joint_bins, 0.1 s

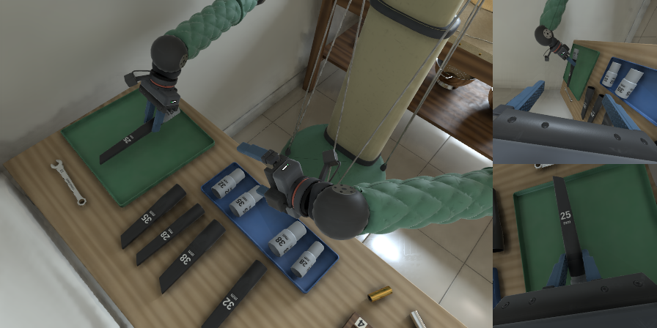R joints 6 22 -15 104 15 -78 23, 729 -284 59, 45 0 -89, -5 -100 -3, 28. L joints 25 33 -33 98 97 -68 -151, 726 86 228, -3 -90 -44, -6 44 -90, 110. Torso joints 915. Camera 1034 328 837, -42 -36 -83, -69 72 4

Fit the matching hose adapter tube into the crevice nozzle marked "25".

127 128 128 126 126 132 128 0 128 128 128 128 128 128 128 255 128
